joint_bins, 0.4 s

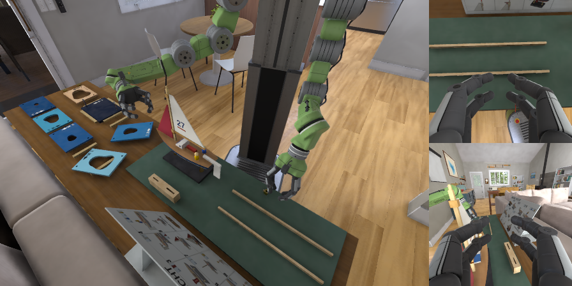R joints 49 17 46 20 139 -142 47, 537 -365 1027, 48 88 -7, 88 -48 -1, 36, tips 18 -26 146, 18 26 146, -18 26 147, -18 -25 147. L joints 1 -6 24 90 39 -102 103, 552 175 840, 40 -13 -91, -31 -95 0, 23, tips 19 19 146, 18 -20 146, -18 -19 146, -18 18 146. Torso joints 739. Base. Camera 991 135 1452, -65 -30 -70, -41 91 -1

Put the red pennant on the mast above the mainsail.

128 128 128 128 127 129 128 72 128 128 128 128 128 128 128 128 128 128 128 128 112 101 120 143 110 155 130 53 128 128 128 128 128 128 128 128 128 128 128 128 128 128 128 128
